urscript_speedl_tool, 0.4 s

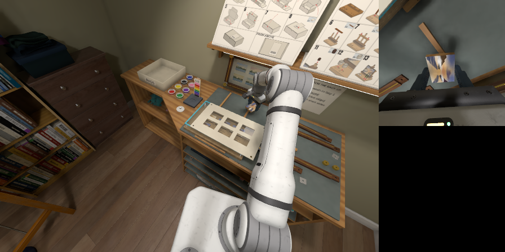R 425 641 676, 18 98 10, -45 -1 90, 57. Base. Camera 1526, 0 78 62, 100 0 0

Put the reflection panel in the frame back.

speedl(in_tool([-0.067, -0.261, 0.006, 0.22, 0.01, 0.98]), a=5)
rq_move(141)
set_base([0.000, 0.000, 0.000])
